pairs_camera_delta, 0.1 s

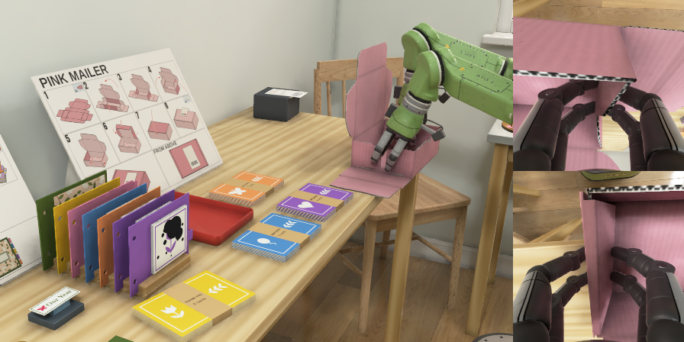R 402 -85 1642, -3 94 34, -50 28 -82, 22, tips 19 -16 145, 18 22 145, -18 22 145, -18 -15 145. L 299 -21 1469, -35 80 49, -46 31 -83, 0, tips 17 7 144, 18 -6 144, -18 -5 143, -18 7 143. Base. Camera 1278, 2 -94 -34

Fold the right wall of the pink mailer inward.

R: position x=+1 y=+1 z=+3 rotation rx=+0.1 ry=+0.1 rz=-0.2 grip=-16 thumb thumb_x=+0 thumb_y=+4 thumb_z=-1 index index_x=+0 index_y=-10 index_z=-2 middle middle_x=+0 middle_y=-10 middle_z=-2 ring ring_x=+0 ring_y=+9 ring_z=-3 | L: position x=+0 y=+3 z=+1 rotation rx=-0.2 ry=+0.0 rz=-0.1 thumb thumb_x=+1 thumb_y=-20 thumb_z=-12 index index_x=+1 index_y=+27 index_z=-17 middle middle_x=+1 middle_y=+29 middle_z=-20 ring ring_x=+1 ring_y=-29 ring_z=-19
